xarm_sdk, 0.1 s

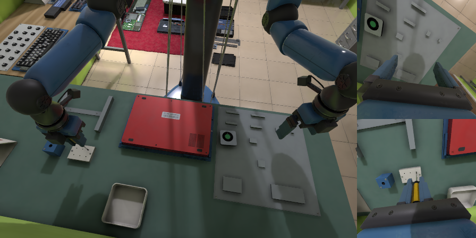R 603 -319 93, -1 0 -100, -5 100 0, 18. L 480 339 135, 0 0 -100, -30 95 0, 94. Base. Camera 794 19 633, -51 -7 -86, -16 99 2
right.set_servo_cartesian([602.9, -319.2, 92.7, 179.9, -0.4, -177.0])
right.set_gripper_position(159)
left.set_servo_cartesian([480.0, 338.9, 135.3, -180.0, 0.1, -162.6])
left.set_gripper_position(850)
base.move(0.0, 0.0, 0.0)

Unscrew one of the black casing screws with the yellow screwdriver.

right.set_servo_cartesian([601.7, -318.8, 97.4, 179.9, -0.4, -177.0])
right.set_gripper_position(0)
left.set_servo_cartesian([479.7, 339.0, 135.4, -180.0, 0.1, -162.6])
base.move(0.1, -0.2, 0.0)
